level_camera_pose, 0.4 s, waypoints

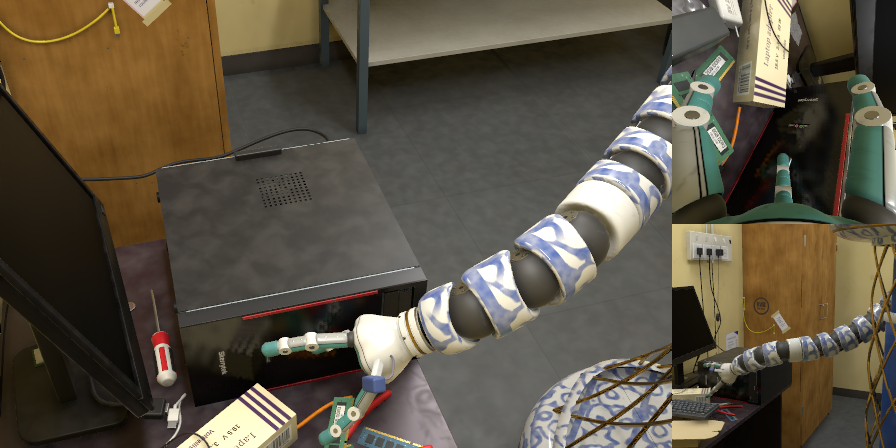R -42 824 661, -86 51 -1, -33 -54 77, 142, tips 0 -82 146, 71 41 147, -69 38 148. Camera 938, 0 65 76, 100 0 0
R490706415414551499467446577142t500500500i500500500m500500500

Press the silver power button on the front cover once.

R495696405414551500467445577142m493510495
